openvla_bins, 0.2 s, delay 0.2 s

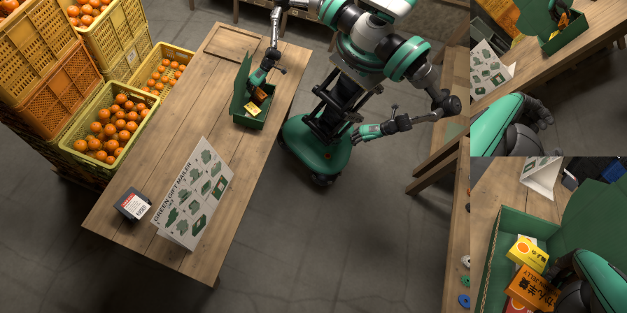R 120 -351 1663, 0 45 89, -75 59 -30, 37, tips 14 15 124, 21 67 125, 4 67 125, -12 66 121, -27 64 109. L 589 -81 1446, -1 46 89, 98 18 -8, 36, tips 15 -22 124, 21 -72 125, 4 -72 126, -12 -73 122, -28 -75 109. Base. Camera 1409, 1 -46 -89

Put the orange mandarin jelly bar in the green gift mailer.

128 132 136 128 128 128 61 128 128 128 128 128 128 128 128 128 128 128 128 128 128 128 128 128 128 128 128 128 95 128 128 128 128 128 128 128 128 128 128 128 128 128 128 128 128 128 128
